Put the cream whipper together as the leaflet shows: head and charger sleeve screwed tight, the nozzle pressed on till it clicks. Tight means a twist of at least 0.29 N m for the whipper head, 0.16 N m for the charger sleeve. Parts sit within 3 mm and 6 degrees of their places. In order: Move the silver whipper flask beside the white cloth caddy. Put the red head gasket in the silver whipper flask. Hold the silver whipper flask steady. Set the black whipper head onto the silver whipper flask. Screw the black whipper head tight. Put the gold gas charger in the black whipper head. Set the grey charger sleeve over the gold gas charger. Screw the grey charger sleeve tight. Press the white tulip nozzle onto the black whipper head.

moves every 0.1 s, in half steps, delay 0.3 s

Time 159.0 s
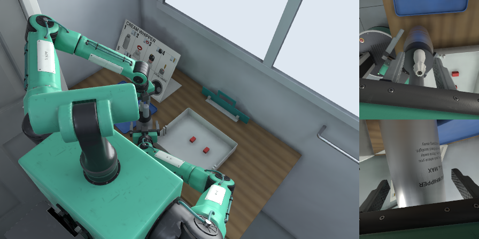C554 R479794454488531594401500488110e556746349 L478763455500600500585500552051e394668457

R509470438 L500416498e488468491
R507468454 L499434498
R502476474 L499460498
R501488488 L500482498
R501496496
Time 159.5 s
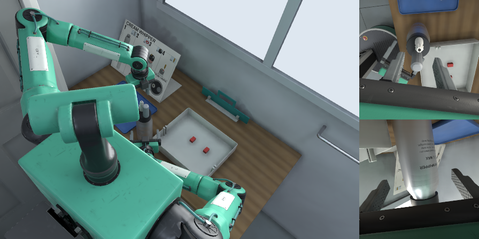C554 R480790439488531594401500488110e566746342 L478744455500600500585500552051e389660454

R500498498
hold
hold
hold
L499500496
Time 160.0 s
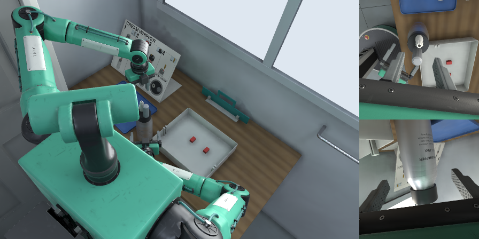C554 R481786434488531594401500488110e568746340 L478737455500600500585500552051e388659453

hold
hold
hold
hold
hold
hold
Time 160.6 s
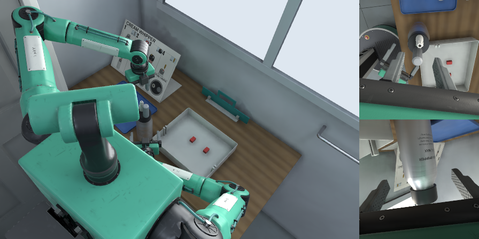C554 R481786434488531594401500488110e568746340 L478737455500600500585500552051e388659453

hold
hold
hold
hold
hold
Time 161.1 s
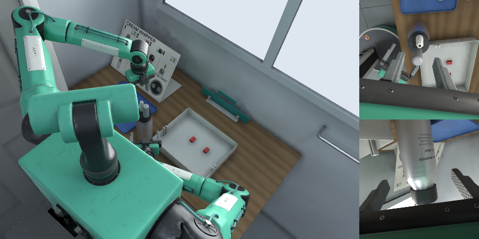C554 R481786434488531594401500488110e568746340 L478737455500600500585500552051e388659453

done
